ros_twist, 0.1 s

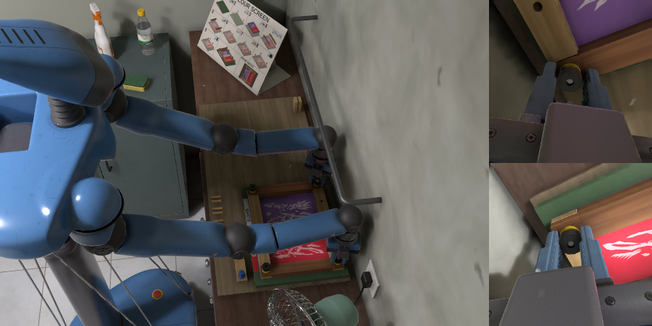R 722 -157 77, -1 0 -100, -97 23 1, 23. L 723 149 76, 0 1 -100, -84 55 0, 33. Base. Camera 329 -935 1547, 8 63 -77, 99 -13 0

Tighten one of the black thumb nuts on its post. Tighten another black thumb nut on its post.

right_twist: {linear: {x: 0.000, y: 0.000, z: 0.000}, angular: {x: 0.00, y: 0.00, z: 0.00}}
right_gripper: {position: 0.033}
left_twist: {linear: {x: 0.000, y: 0.000, z: 0.000}, angular: {x: 0.00, y: 0.00, z: 0.00}}
left_gripper: {position: 0.038}
cmd_vel: {linear: {x: 0.000, y: 0.000}, angular: {z: 0.00}}
